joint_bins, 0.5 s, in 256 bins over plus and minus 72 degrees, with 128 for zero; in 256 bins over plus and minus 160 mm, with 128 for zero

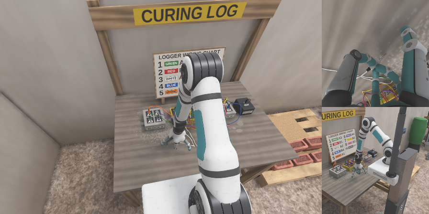R joints 1 48 122 -3 10 24, 458 -8 65, 0 -1 -100, 93 -37 0, 7, tips 0 -12 134, 89 -29 145, 5 7 130, -8 12 135, -89 -29 145. Torso joints 884. Base. Camera 19 173 976, 63 -12 -76, -18 -98 0

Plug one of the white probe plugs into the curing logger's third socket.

122 140 120 132 125 131 0 128 126 129 127 128 128 129 129 129 127 129 129 128 128 128 128 128 128 128
